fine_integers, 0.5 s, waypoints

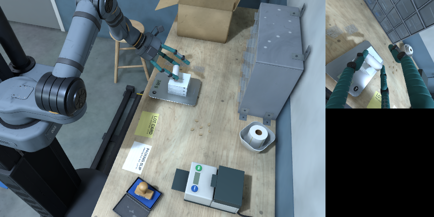R 450 454 145, 77 14 -62, 61 10 79, 74. Camera 604 -376 928, -17 60 -78, 96 26 0
44979,45439,14479,15574,18439,8990,7404

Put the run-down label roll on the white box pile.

46957,45601,12077,15580,18438,8991,7336
